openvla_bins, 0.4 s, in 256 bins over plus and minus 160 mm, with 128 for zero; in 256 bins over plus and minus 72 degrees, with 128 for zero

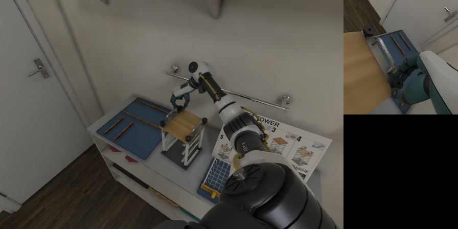R 44 -41 819, 0 73 68, -100 -7 7, 21, tips 15 28 125, 24 65 126, 7 64 125, -10 40 66, -21 39 59. Base. Head -43 43. Camera 786, 0 -73 -68

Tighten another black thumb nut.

128 128 128 128 137 136 8 129 137 125 127 124 127 128 125 126 128 128 124 129 128 125 128 128 128 128 128
